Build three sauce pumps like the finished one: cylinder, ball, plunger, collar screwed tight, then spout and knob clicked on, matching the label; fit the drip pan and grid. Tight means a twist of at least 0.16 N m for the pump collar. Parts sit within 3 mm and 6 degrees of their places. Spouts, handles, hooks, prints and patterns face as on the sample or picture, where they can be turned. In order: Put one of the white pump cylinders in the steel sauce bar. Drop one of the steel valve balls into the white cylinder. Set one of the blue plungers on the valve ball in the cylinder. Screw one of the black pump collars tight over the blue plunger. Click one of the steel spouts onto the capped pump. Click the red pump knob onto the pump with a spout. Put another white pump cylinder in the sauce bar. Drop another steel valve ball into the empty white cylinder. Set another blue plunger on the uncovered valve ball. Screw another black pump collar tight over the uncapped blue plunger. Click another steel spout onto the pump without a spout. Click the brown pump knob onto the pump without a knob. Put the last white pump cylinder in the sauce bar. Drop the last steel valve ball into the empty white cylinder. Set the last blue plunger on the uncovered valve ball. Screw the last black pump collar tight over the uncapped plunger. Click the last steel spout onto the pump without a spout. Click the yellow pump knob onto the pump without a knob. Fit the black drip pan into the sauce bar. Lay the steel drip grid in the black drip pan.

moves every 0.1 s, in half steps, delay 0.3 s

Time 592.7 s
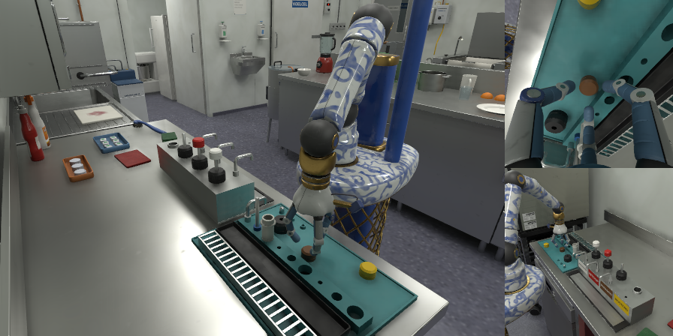C525 R533618397500600500418500443047t500468646i527516647m472516646e569506452

R496538500i496497499m503498499
R499528502t500508498i490494497m510494497
R501516503t500501500i498499500m502499500
Rt500507498i492495497m508495497
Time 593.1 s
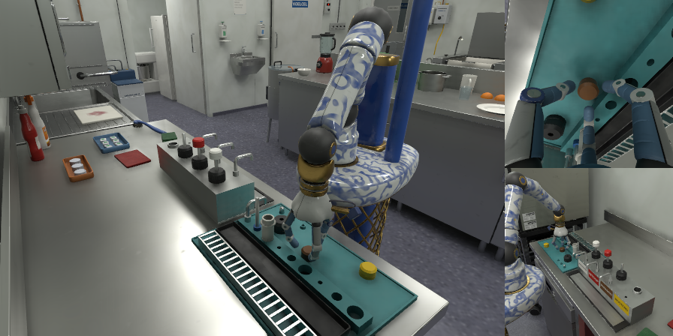C525 R532624397500600500418500443044t500470646i526515647m474515646e568508449

R500500500t500498501i504503502m496502502
Rt500500501i500500501m500500501
Rt500501500i499499500m501500500
Rt500508497i489493495m511494495
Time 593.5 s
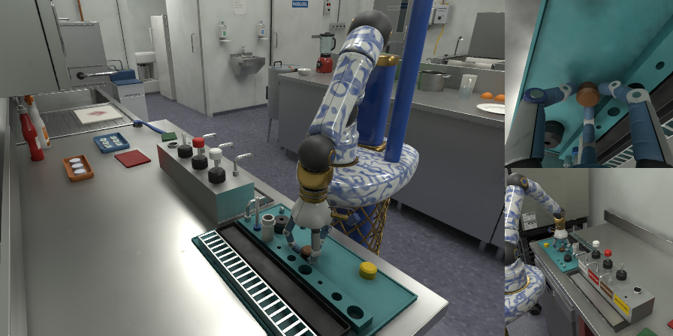C525 R532626397500600500418500443033t500474645i520512645m479512645e567509448

Rt500515494i481489491m519489491
Rt500500501i500500501m499500501
Rt500505499i493497498m506497499
Rt500511496i486492493m514493494
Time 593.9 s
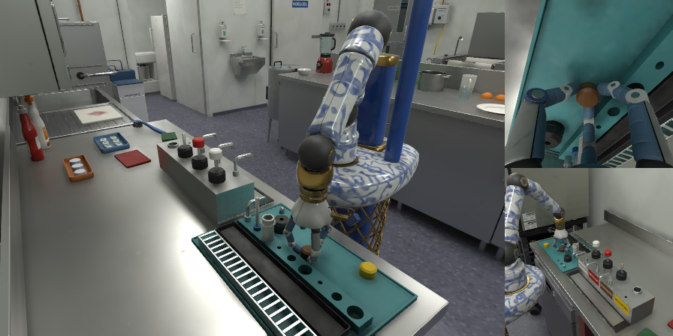C525 R532626397500600500418500443030t500475645i519511645m480511645e567509448

Rt500515493i482490490m518490490
Rt500514494
Rm517490491
hold
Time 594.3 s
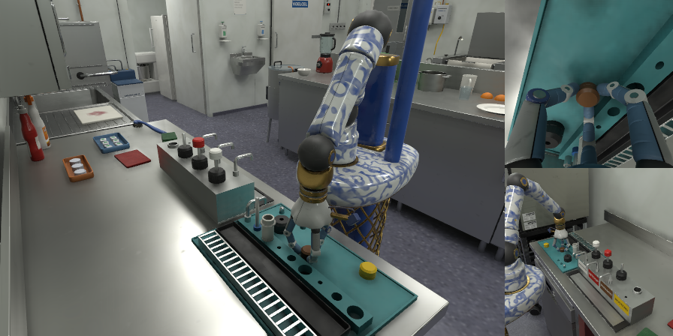C525 R532626397500600500418500443029t500476646i519511645m480511645e567509448

hold
R499476502
R497448503
R491422512
R483408521
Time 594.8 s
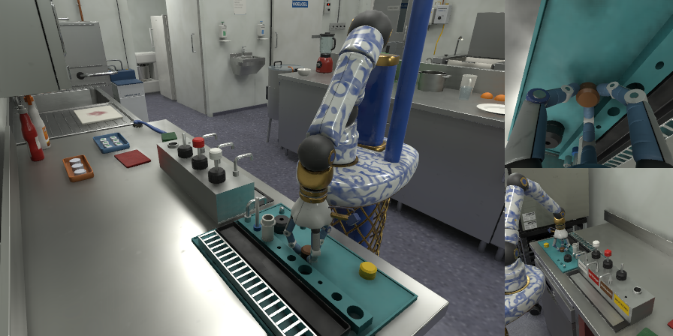C525 R532626397500600500418500443029t500476645i519511645m481511645e568508449

R471404536
R460412547
R452422556
R445432562
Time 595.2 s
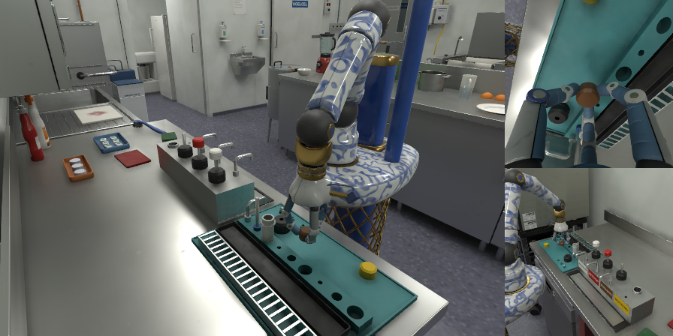C525 R530608400500600499418499443029t500476645i519511645m481511645e568500460

R441440567
R437448572
R434454575
R433460577
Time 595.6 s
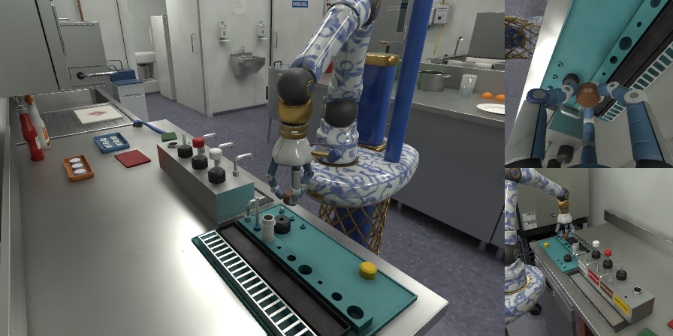C525 R519592413500600499418499443029t500476645i519511645m481511645e565493472

R432466579
R432470579i484489491m517491491e489496517
R431474578
R432478579
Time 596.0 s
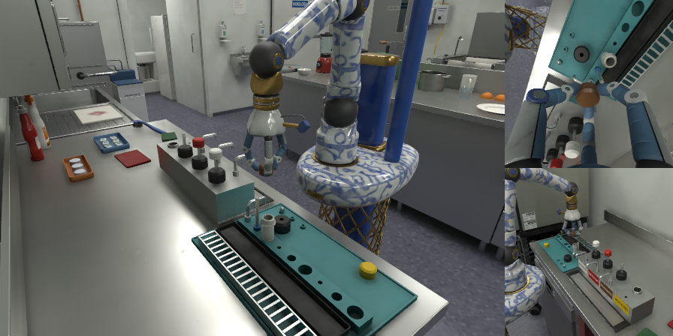C525 R504582429500600499418500443029t500476645i519511645m481511645e562490481

R432480581
R429482582
R430484580
R429486582
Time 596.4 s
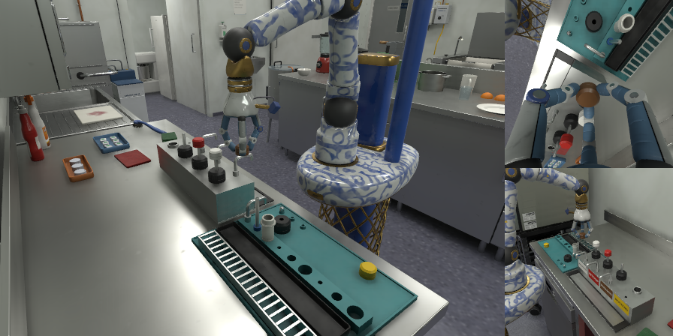C525 R489576446500600500418500443029t500476645i519510645m481511645e558490483

R428488583
R429488582
R430488580
R429490582
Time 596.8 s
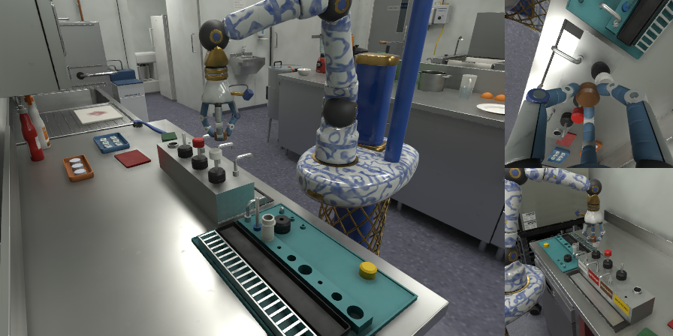C525 R473573464500600500418500443029t500476645i519510645m481511645e549493482

R428492583
R429496582
R436510576499502502500
R445528564
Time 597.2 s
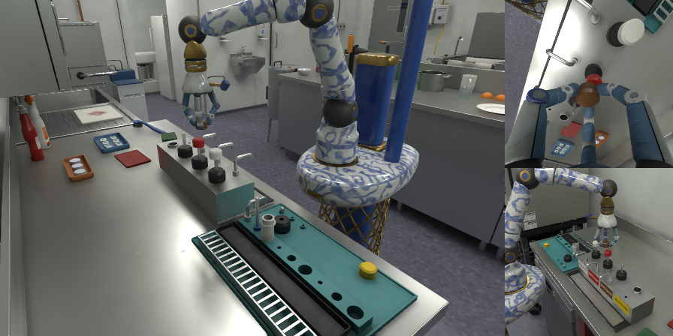C525 R458571482501600500418501443029t500476645i519510645m481511645e536498482

R465538540501500503500e462526502
R485538516e483514493
R497524503
hold
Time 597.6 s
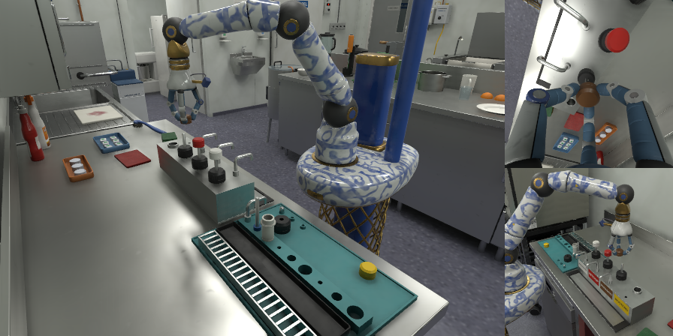C525 R444574497501600500418501443029t500476645i519510645m481511645e524505485

R502500501
hold
hold
Ri483491491m516490491
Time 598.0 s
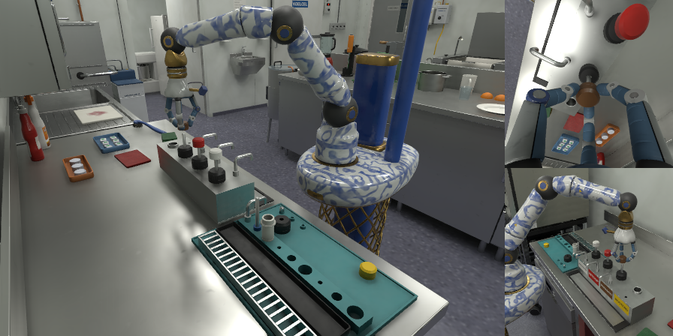C525 R443579498500600500418500443029t500476645i519510645m481511645e523505484

hold
hold
R496512499
R494526498
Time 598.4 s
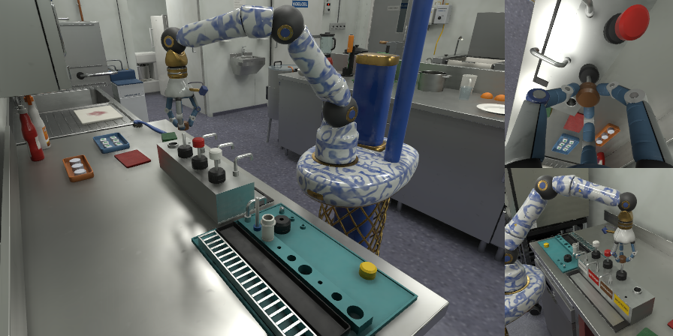C525 R443579498500600500418500443029t500476645i519511645m481511645e523505484

R496528499
R500522500
R500512500
hold
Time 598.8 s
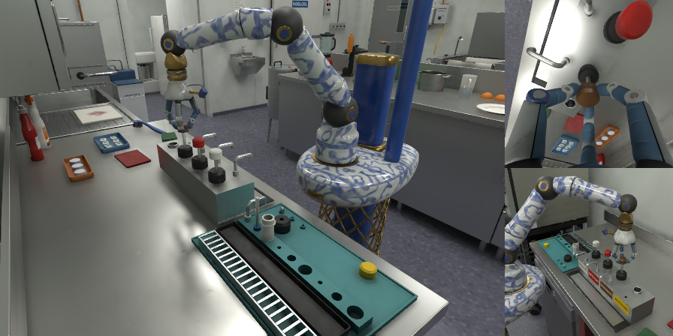C525 R443582497500600500418500443029t500476645i519511645m481511645e522506484

hold
R500510500t500524487i472483480m529483480
R500520500t500537475i459475461m542476461
R500528500t500539471i457474455m544475454
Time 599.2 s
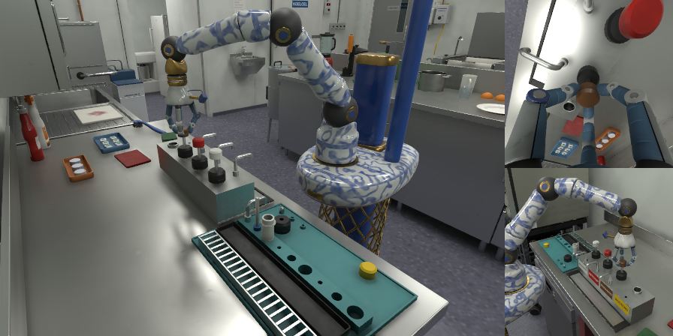C525 R443584497500600500418500443029t500476645i519511645m481511645e522507484

R498534499i456475455m544474455
Rt500538473m543474457
R498530499
Rt500537474
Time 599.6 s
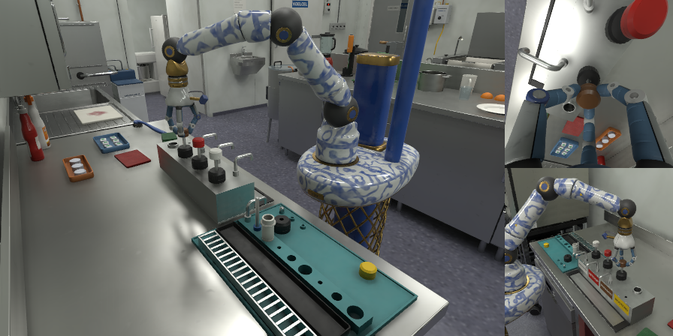C525 R443586497499600500418500443027t500478643i518511644m482512643e521507484

hold
R498526499
R500514500
R502500501t500529482i464478470m536478471
R502498501t500511495i485491493m515491493
Rt500500499i499500500m501500500
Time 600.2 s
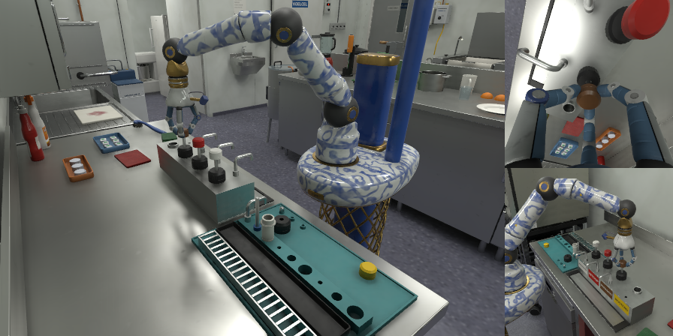C525 R443586497499600500418500443027t500478643i518511644m482512643e522507484

Rt500499500i500501500m500501500
Ri501501500m500501500
Rt500499500m499501500
Rt500498500i502501500m498501500
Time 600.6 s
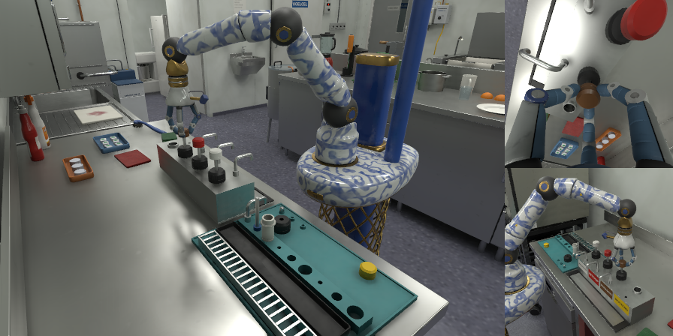C525 R443585497500600500418500443030t500476644i519512645m480512644e522506484

Rt500497499
Ri502501499
Rt500499500i504502500m497501500
Rt500497502i505502501m496502501
Rt500496503i505502502m495502502
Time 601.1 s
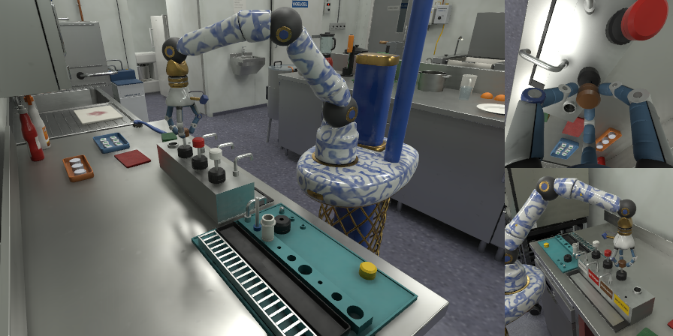C525 R443585498500600500418500443036t500473643i522513645m478514645e522506484

Ri504502502
Rt500497501m497501501
Rt500498501
R500496500
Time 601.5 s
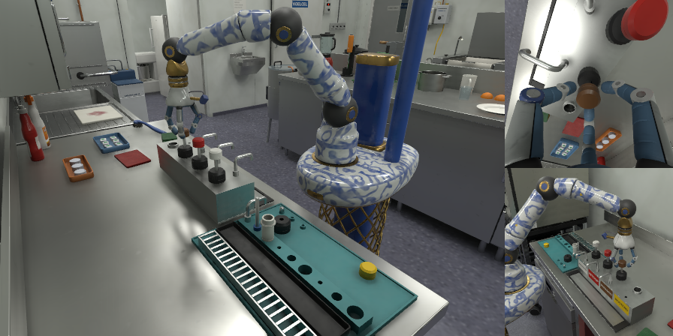C525 R443585498500600500418500443047t500468646i527516646m473516646e522506484

R500478500i501500500
R503458499t500503500i498499500m502499500
R512450492500498500500t500503499i497498499m503498499
R526452482500494500500t500507498i491495497m509495497
R550468462500488500500t500501500i499499500m501499500
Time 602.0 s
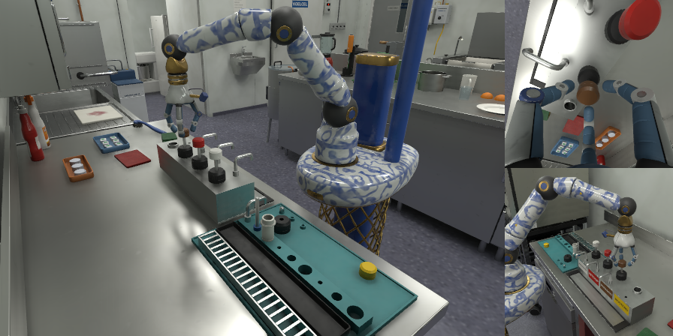C525 R444581497500600500418500443049t500467647i528516646m472516647e523505484

R573488445500484500500t500505499i494497499m506496499e571462489
R581502435501480498500t500498501i504502502m497502502
R582506429501476498500
R578508428501474498500
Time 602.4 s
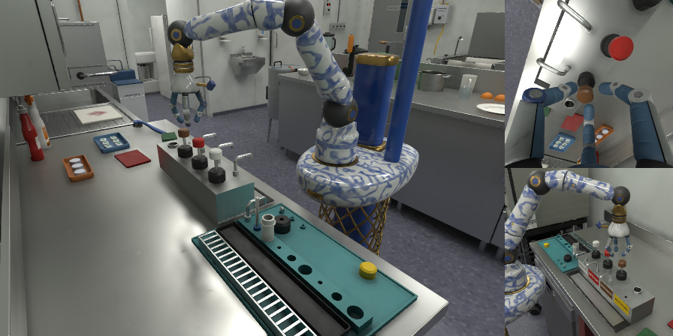C525 R454574490499600500423499437038t500472646i523513645m477513645e535498484

R577508425499472497500
R574508422499470497500
R570508420500468500500
R567506417500468500500
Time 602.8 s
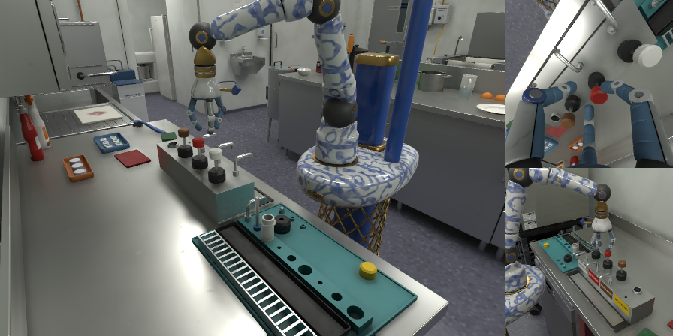C525 R471575475499600500436500423043t500470646i526515647m475515647e550492486

R564506414499468497500
R559508411499468497500
R555510410500468500500
R554512407500468500500
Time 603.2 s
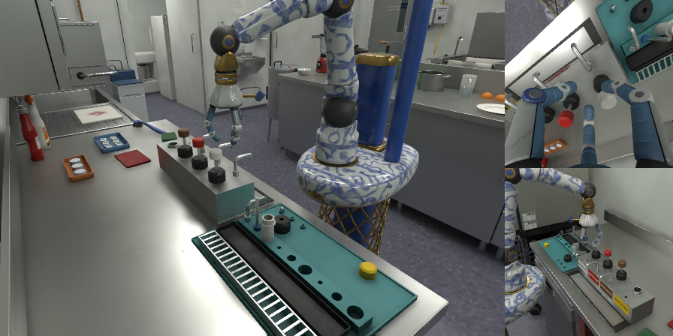C525 R486577457499600500456500410043t500470646i526515647m475515647e557489489

R550516406499470497500
R546522406499470497500
R540528408498472499500
R536538409498474499500e501520442
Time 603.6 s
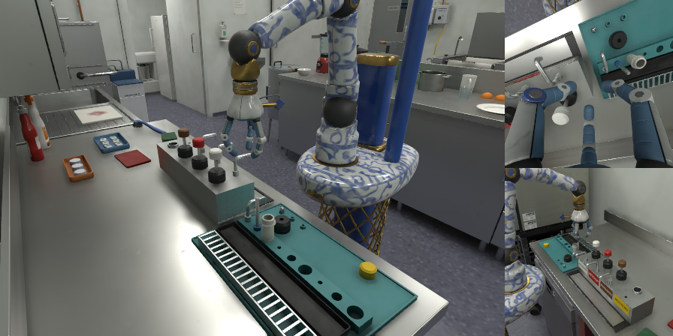C525 R498580437500600501479501402043t500470646i526515647m475515647e559490484

R530550413498476499500
R524566428497480501500
R517576446497484501500
R508566469498488499500
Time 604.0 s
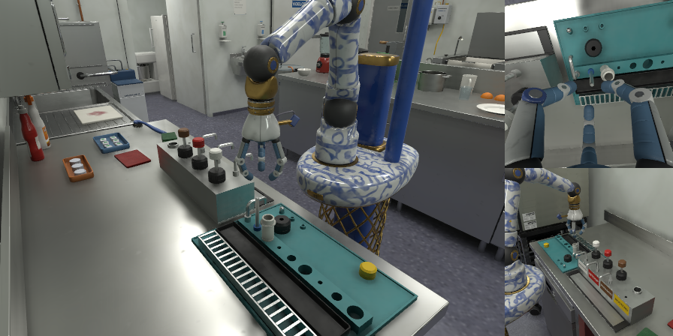C525 R507588417500600501499501400043t500470646i526515647m475515647e559495472

R501550487
R498526499
hold
hold
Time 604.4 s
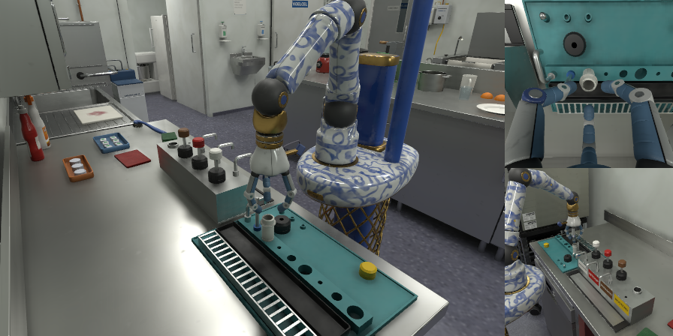C525 R509603409500600501508501400043t500470646i526515647m475515647e556500463

hold
hold
R499516502
R499532502t500502500i497499500m502499500
R500532500i496498499m504498499
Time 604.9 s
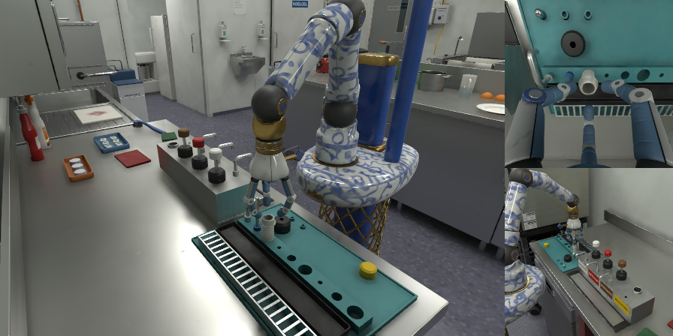C525 R509603409500600500508500400043t500470646i526515647m475515647e556500463

R500524500t500507498i491495497m509494497
R500514500t500501500i498499500m502499500
Rt500505499i494496498m506496498
Rt500498501i503502501m496502501
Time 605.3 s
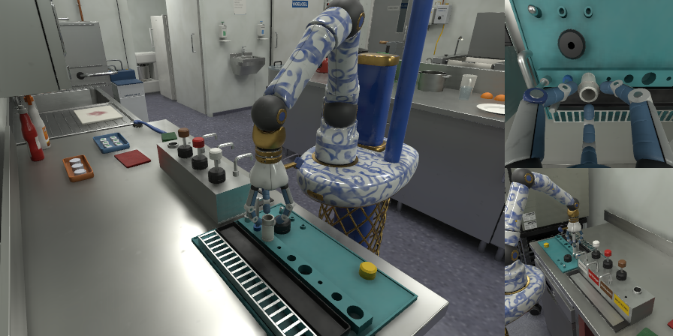C525 R509610409500600500508500400036t500473646i522513646m478513646e555502460

Rt500500501i500500501m500500501
Rt500505501i499499502m501499502
Rt500509501
Rt500505500i496498500m504498500
Rt500501499i498499499
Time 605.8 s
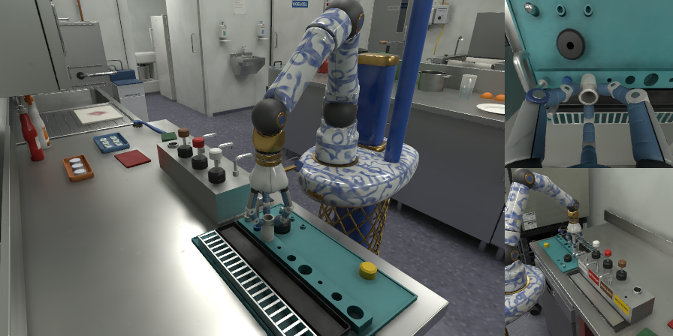C525 R509610409500600500508500400033t500474646i521512646m479512646e555502460

Rt500505497i492495496m508495496
Rt500507496i490494495m510494495
Rt500508497i489494495m511494495
Rt500509496i489494495m511494495
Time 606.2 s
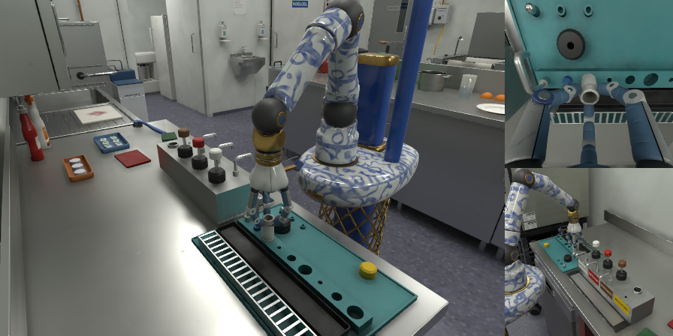C525 R509610409500600500508500400027t500479647i519511647m481511647e555502460

Ri488494495m512494495
Rt500510496i487493494m513493494
R499496502i486492493m514493493
R499480502t500511496i485492493m516492493
R500458500t500512495i484491492m517491492
R499432502
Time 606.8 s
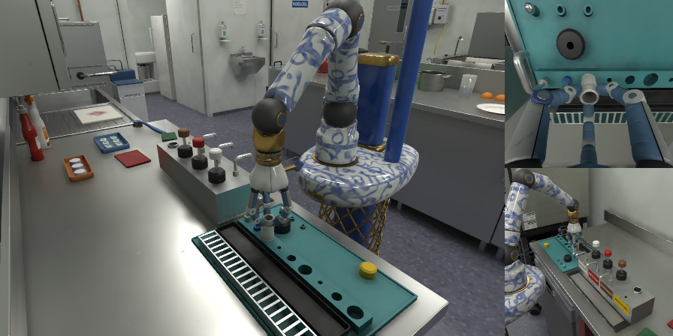C525 R509610409500600500508500400025t500480646i518510646m482510646e555502460

R495414507i483490491m517491491
R490404513
R486400520
R477404530
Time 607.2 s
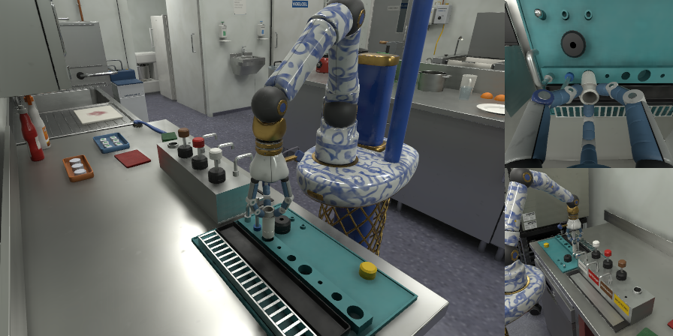C525 R509599410500600500508500400024t500481646i518510646m482510647e557498466

R471408540
R463416550
R458424558
R453432565
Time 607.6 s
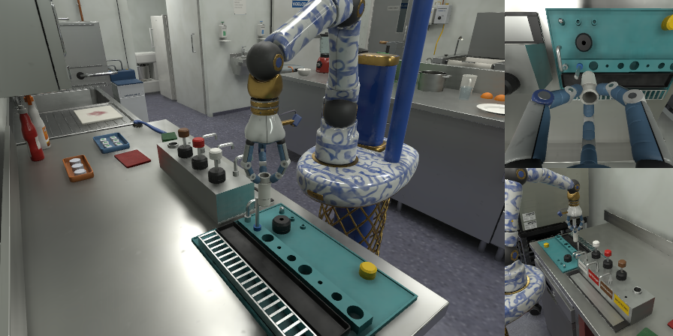C525 R505578415500600500507500400024t500481646i518510646m482510647e558493475

R451440571
R446450576
R446456577
R443462579
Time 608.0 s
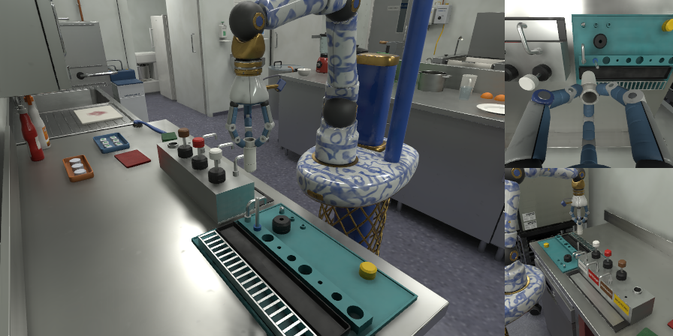C525 R495562428500600500508500400024t500481646i518510646m482510647e557491482

R442468582501500503500
R440474582e482504502
R441478584
R439482583
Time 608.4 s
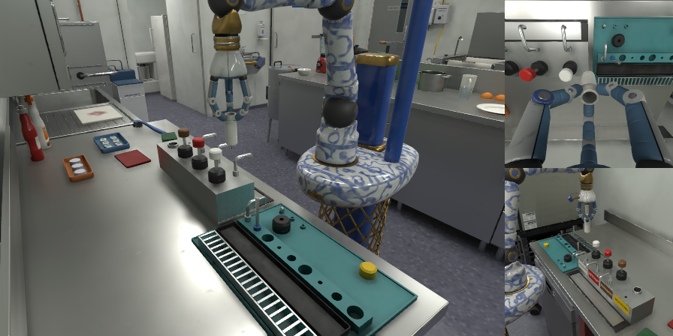C525 R483553445500600500508500400024t500481646i518510646m482510647e554491486

R438486585
R438488585
R438490585i482491491m518492491
R439494588
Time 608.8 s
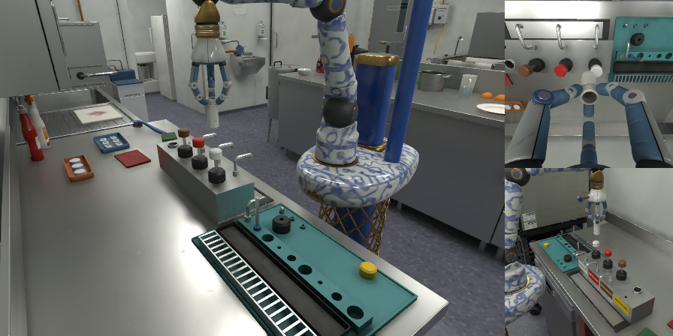C525 R470548463500600500508500400024t500481646i518510646m482510647e547493486

R440498586
R438502585
R438508585
R438516587
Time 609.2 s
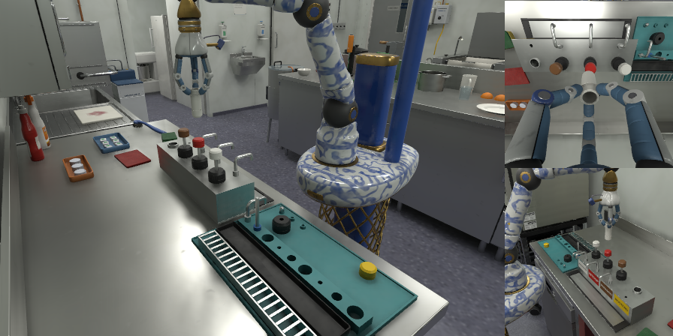C525 R456546482500600500508500400024t500481646i518510646m482510647e535497488

R441522584
R442534580
R446546576
R452562567
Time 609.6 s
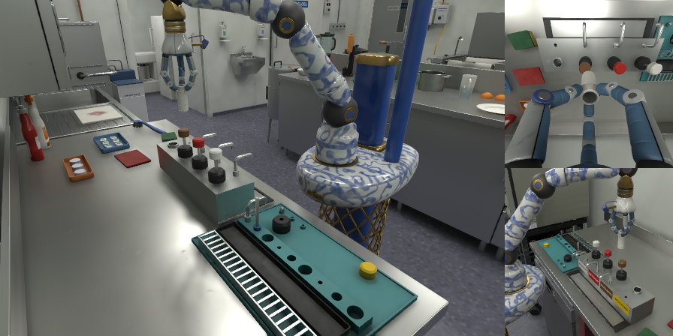C525 R442549500501600500508500400024t500481646i518510646m482510647e519506494

R459576555
R472588538
R483590526e488512491
R492572510
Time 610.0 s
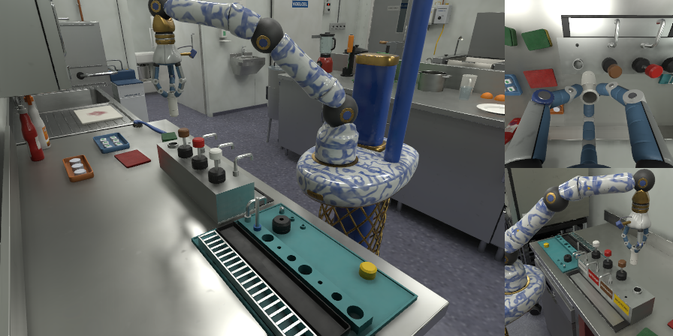C525 R431561516501600500508500400024t500481646i518510646m482510647e508516502

R497550501
R500524500
hold
R500500500
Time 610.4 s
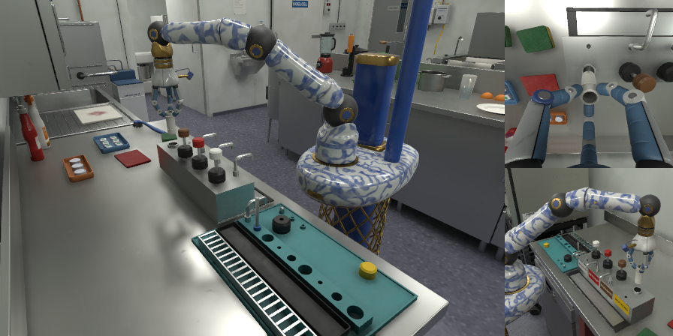C525 R428578520501600500508500400024t500481646i518510646m482510647e507518501

hold
hold
R501512498
R501526496
R501530496
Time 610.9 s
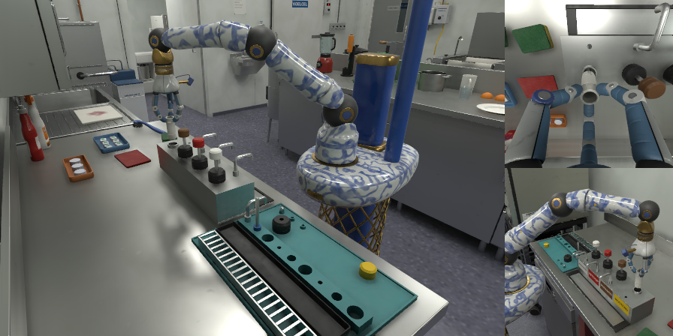C525 R428580520500600500508500400024t500481646i519510646m482510647e507518500

R502532501
R501540503
R499550502
R497554501
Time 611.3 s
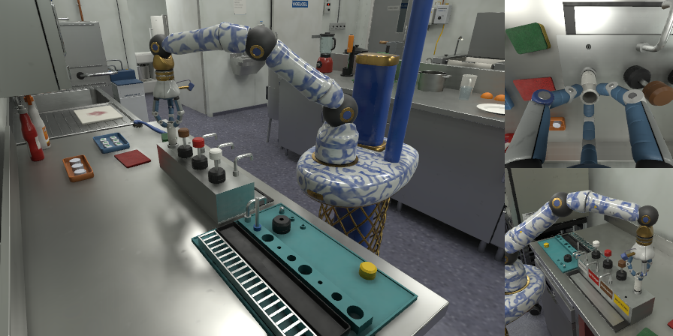C525 R428586520500600500508500400024t500481646i518510646m482510647e507518499

R497550501
R499538502i482492491m518493491
R500524500
R500512500
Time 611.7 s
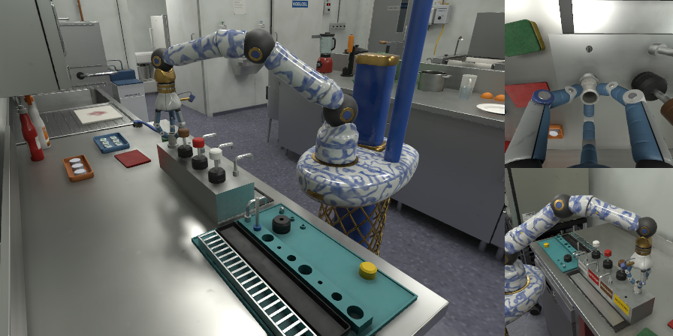C525 R427598520500600500508500400024t500481646i519510646m482510647e505521499

hold
hold
Rt500506498i490496496m509496496
Rt500499500i499500500m501500500
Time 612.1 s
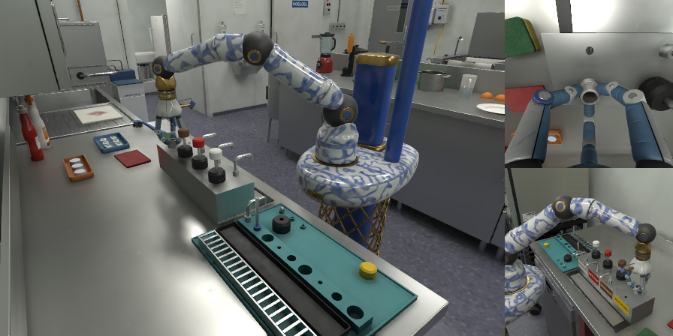C525 R428601520500600500508500400024t500481646i519511646m482511647e504521499

Ri501500500m499500500
Rt500498500i502501500m499501500
Rt500498500i502501500m498501500
Rt500498500i502502500m498502500
